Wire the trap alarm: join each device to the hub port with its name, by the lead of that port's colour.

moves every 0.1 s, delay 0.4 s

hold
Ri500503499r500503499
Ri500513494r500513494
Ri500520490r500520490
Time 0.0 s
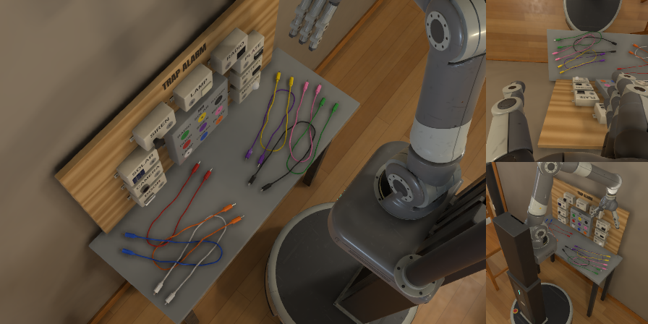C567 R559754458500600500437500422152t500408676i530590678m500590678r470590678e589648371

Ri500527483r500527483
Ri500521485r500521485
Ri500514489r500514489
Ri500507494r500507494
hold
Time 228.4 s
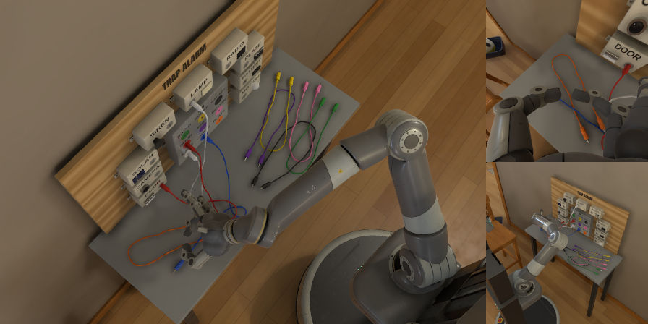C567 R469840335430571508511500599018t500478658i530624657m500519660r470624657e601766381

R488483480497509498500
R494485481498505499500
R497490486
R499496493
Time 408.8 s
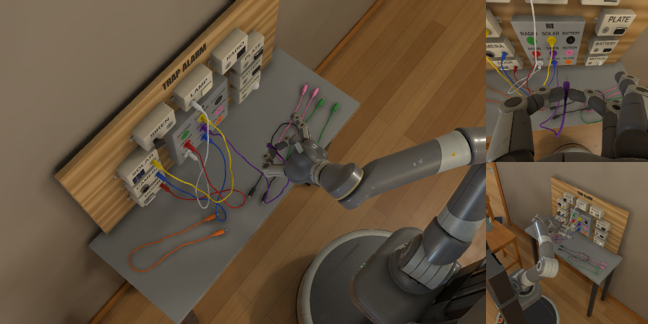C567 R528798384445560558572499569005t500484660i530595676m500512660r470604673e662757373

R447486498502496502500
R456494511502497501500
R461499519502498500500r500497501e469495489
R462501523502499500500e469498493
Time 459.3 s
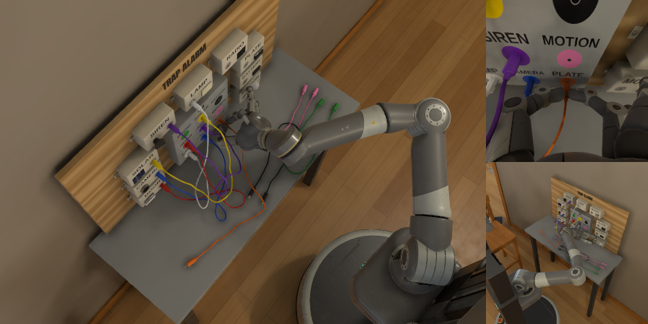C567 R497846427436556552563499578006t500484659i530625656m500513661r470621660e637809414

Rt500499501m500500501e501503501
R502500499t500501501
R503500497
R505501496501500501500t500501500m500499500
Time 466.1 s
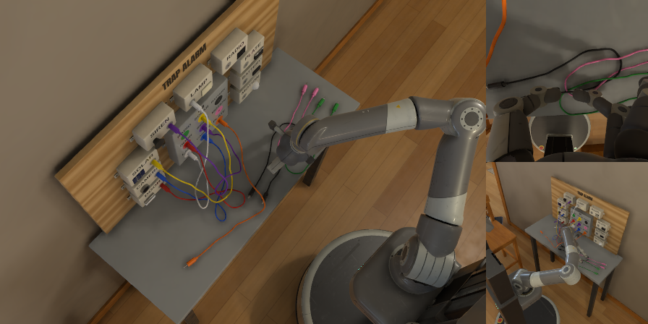C567 R543860407485597520568495573019t500478658i530625657m500520660r470624657e651786403

R497513503
R496517503
R496517502e494511507
R497515502e495510506
R498511502e497507504
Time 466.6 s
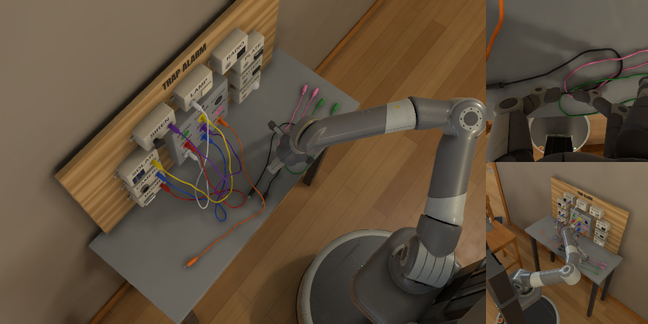C567 R543862407486597520568495573019t500478658i530625657m500520660r470624657e651787404

R500506500e498504502
R500502500
hold
R500501500500500499500
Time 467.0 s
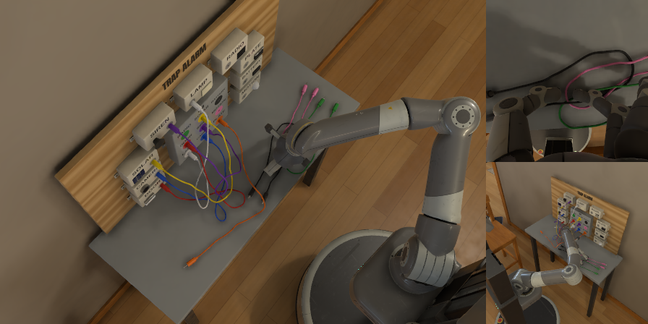C567 R541869408486597520568495573019t500478658i530625657m500520660r470624657e648791406

hold
hold
Rt500504501m500496500
Rt500505501m500495500
Rm500495500
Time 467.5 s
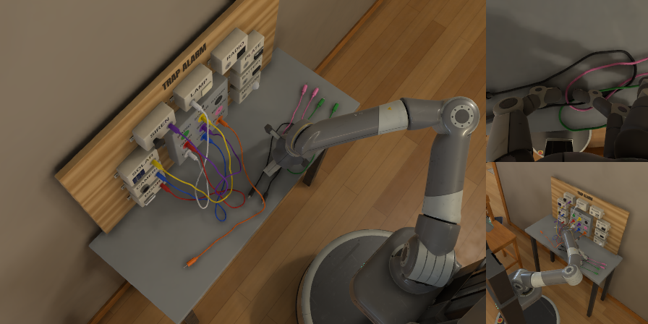C567 R541869408486597520568495573018t500478657i530625657m500520660r470624657e648792407

Rt500503501m500495500
Rt500503500m500495500
Rt500503500m500495500
Rt500503500m500495500
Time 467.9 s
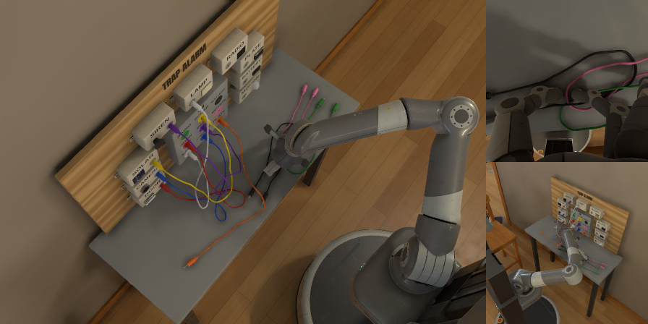C567 R541869408486597520568495573013t500481657i530625657m500517660r470624657e648791407

Rt500503501m500495500
Rt500504501
Rm500495500
Rt500504500m500495499
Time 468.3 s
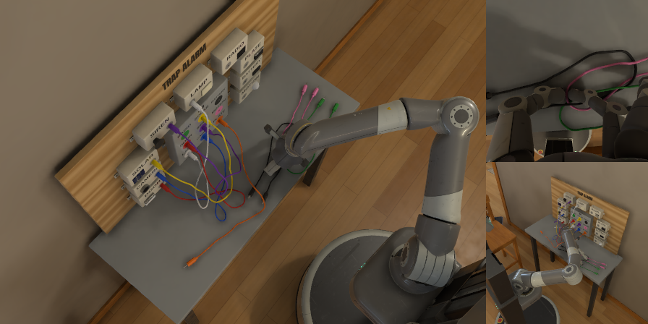C567 R541869408486597520568495573003t500485657i530625657m500511660r470624657e648791407

Rt500505500m500495499
Rt500502498i500499501m500495497
R501501501t500505497i500495504m500490494r500496504
R501495500t500508495i500493506m500485491r500493506
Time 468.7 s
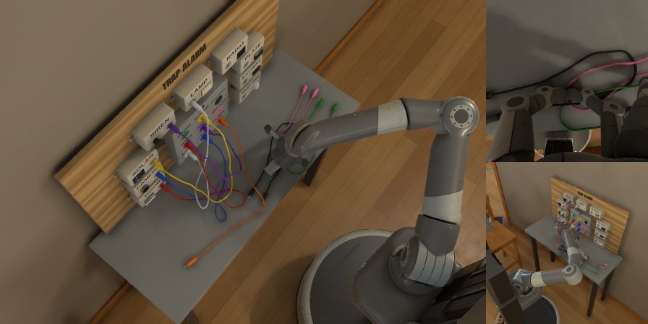C567 R541869408486597520568495573000t500488658i530625657m500508661r470624657e648791407

R501487499t500509494i500492506m500485490r500493506
R501478499t500508495i500492506m500487491r500492506
R502472499501500501500t500505497i500492506m500491494r500492506e505488492
R501470496502499502500t500504497i500492505m500492495r500492506e508489492
R500470493503499504500t500505497i500492505m500491495r500492505e510489491
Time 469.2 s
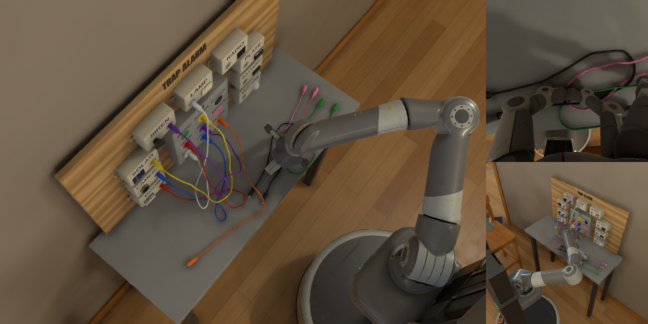C567 R541868408486597520568494573000t500488658i530621660m500507661r470621660e648791406

R498470490505498507500t500504497i500492505m500492495r500492505e514491491
R497470489507498509500i500492505r500492505e517493492
R497470489508498510500i500492504r500492504e517494492
R497471489508498510500t500505497i500491504m500491495e517496492
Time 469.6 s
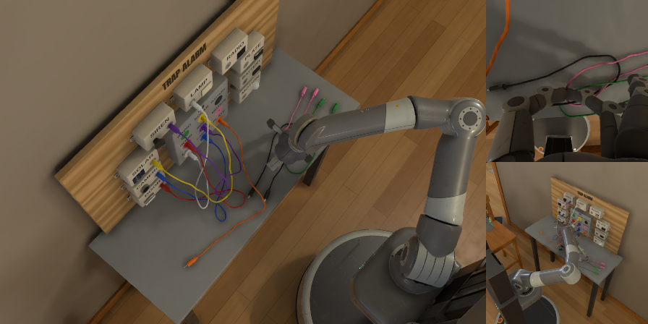C567 R542857408484596522568494573000t500488658i530611667m500507661r470612667e650786403

R499471489508498509500t500506497m500490494r500496502e516497493
R500471488508497509500t500507496m500489493r500496502
R500471488507497509500m500487492r500496502
R500471489507498509500t500508495m500486491r500497501
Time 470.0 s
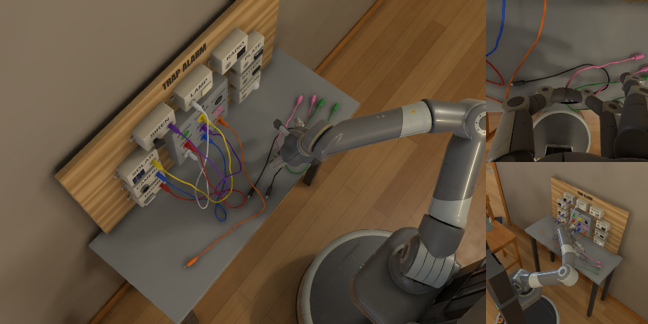C567 R540844403472591530566496575000t500488658i530601673m500507661r470602673e657782399

R500471491506499508500t500509494m500485490
R501470493505499506500t500508495i500499501m500487491r500499500e508498495
R501469496503499503500t500505497m500491494r500499500
R500469498m500491495
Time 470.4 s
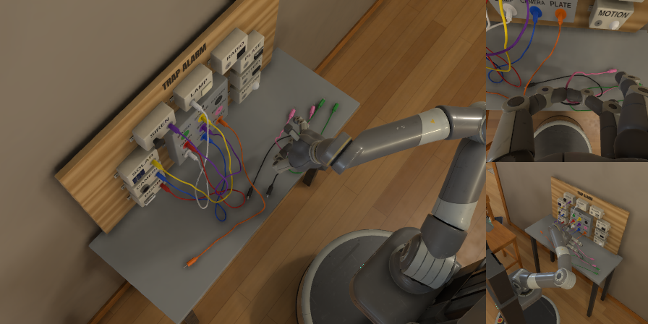C567 R540830398458582539564496577000t500488658i530595676m500507661r470596676e664781396

R499468499
R499468500m500490494r500501500
R500468500t500504497m500492495e497493495
R500468500
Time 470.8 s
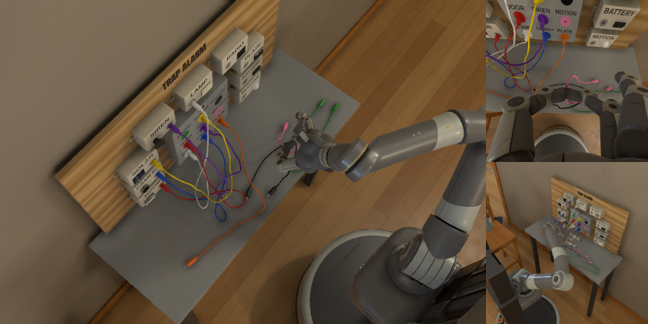C567 R540817395450575544563496578000t500488658i530595676m500507661r470594676e668779393

R500468502t500505497m500491494
R501468504t500506496m500489493
R503469508t500507496m500488493
R503471512t500508495m500487491
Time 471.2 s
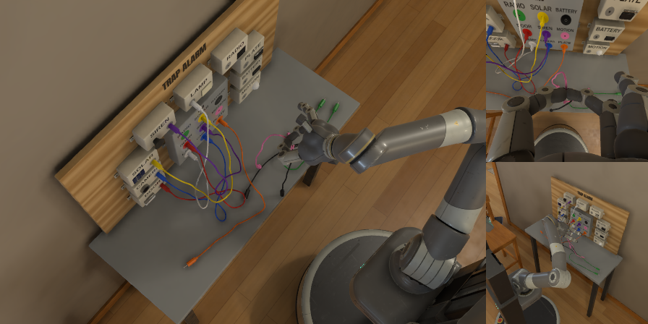C567 R540803395450575544563496578000t500488658i530594676m500507661r470595676e667774389

R504472514t500509495m500486491
R505473516m500485490
R505476517e498501502
R505479516t500509494
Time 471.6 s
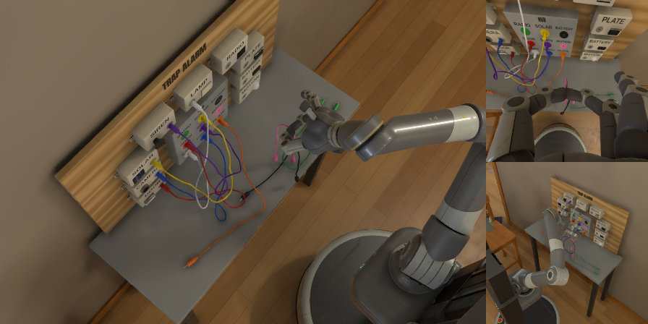C567 R540789397450575544563496578000t500488658i530594676m500507661r470595676e666770386

R504484513
R503489509
R501495505
hold
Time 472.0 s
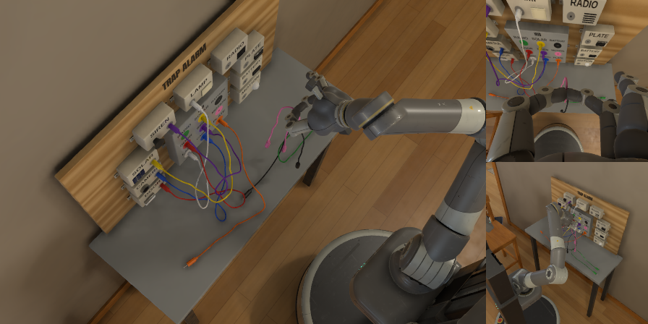C567 R542777403450575544563496578000t500488658i530594676m500507661r470595676e665769385

R500499499
hold
hold
hold
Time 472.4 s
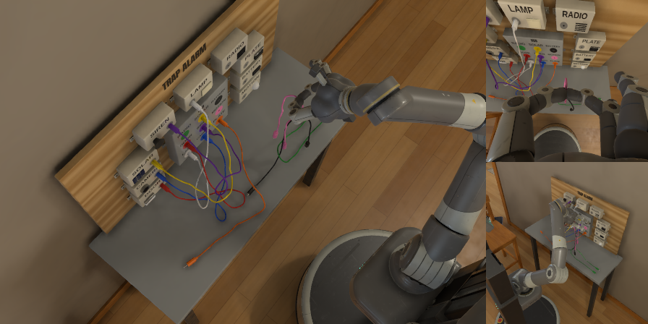C567 R543772408450575544563496578000t500488658i530594676m500507661r470595676e664768385

hold
hold
hold
hold
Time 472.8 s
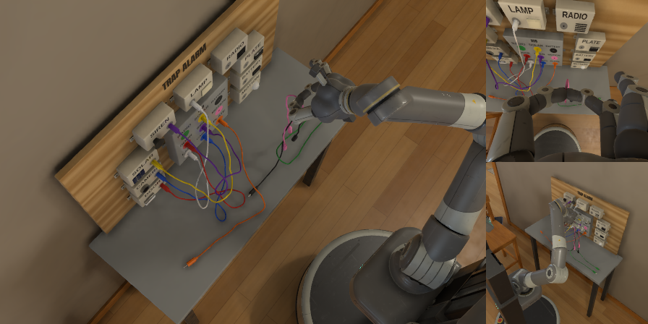C567 R543772408450575544563496578000t500488658i530594676m500507661r470595676e664768385

hold
hold
hold
hold
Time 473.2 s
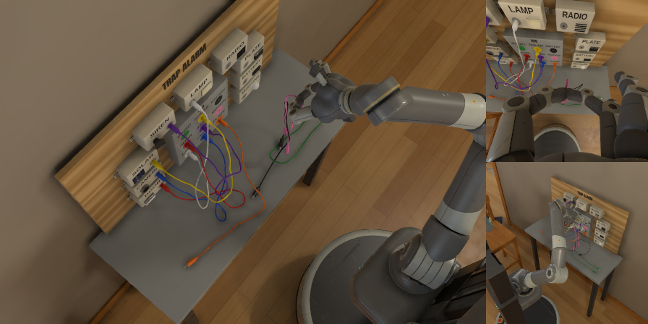C567 R543772408450575544563496578000t500488658i530594676m500507661r470595676e664768385

hold
hold
hold
hold
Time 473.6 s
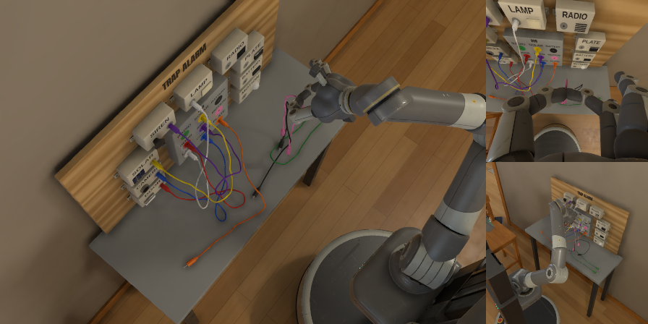C567 R543772408450575544563496578000t500488658i530594676m500507661r470595676e664768385

hold
hold
hold
hold
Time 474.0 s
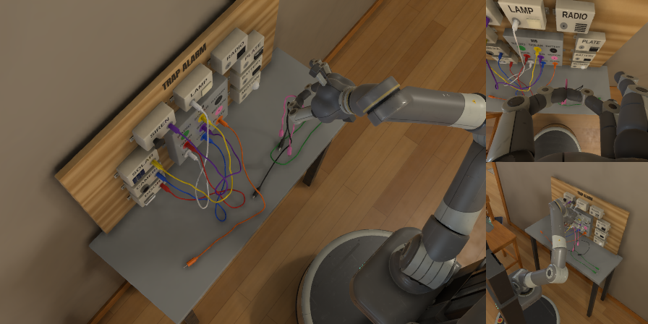C567 R543772408450575544563496578000t500488658i530594676m500507661r470595676e664768385

hold
hold
hold
hold
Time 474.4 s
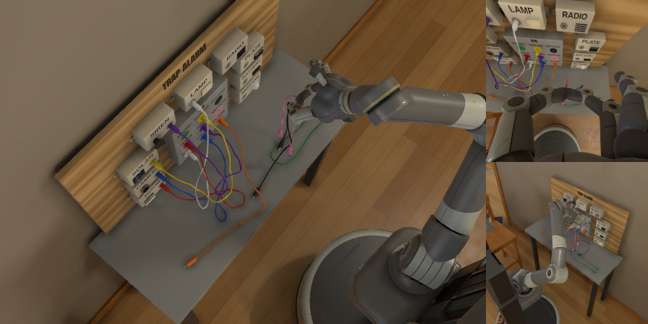C567 R543772408450575544563496578000t500488658i530594676m500507661r470595676e664768385

hold
hold
hold
R500491503500500501500
